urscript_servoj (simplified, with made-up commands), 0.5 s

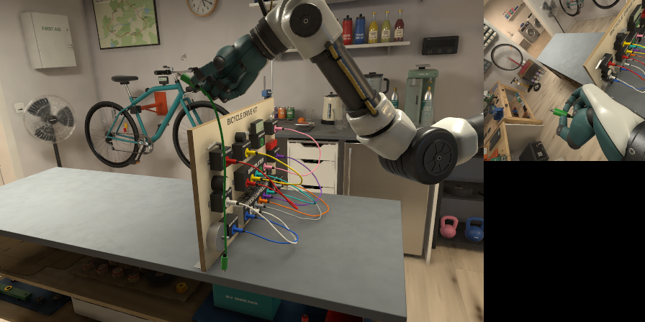R joints 73 -12 70 -28 -91 112, 714 -180 516, 86 32 -41, 14 -90 -40, 1, tips 18 34 106, 19 56 108, 7 45 63, -10 43 56, -22 42 51. Torso joints 413. Base. Camera 672 433 560, -7 -96 -29, -99 8 -5
servoj([1.2796, -0.2152, 1.2220, -0.4965, -1.5859, 1.9462])
rq_move(252)
set_thumb([0.018, 0.034, 0.106])
set_index([0.019, 0.056, 0.108])
set_middle([0.007, 0.045, 0.063])
set_ring([-0.010, 0.043, 0.056])
set_little([-0.022, 0.042, 0.051])
set_torso([0.413])
set_base([0.000, 0.000, 0.0000])

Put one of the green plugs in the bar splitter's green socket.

servoj([1.2710, -0.2179, 1.2444, -0.5006, -1.5865, 1.9423])
rq_move(255)
set_thumb([0.019, 0.039, 0.104])
set_index([0.020, 0.051, 0.104])
set_ring([-0.010, 0.043, 0.055])
set_little([-0.021, 0.042, 0.051])
set_torso([0.378])
set_base([0.000, 0.000, 0.0001])
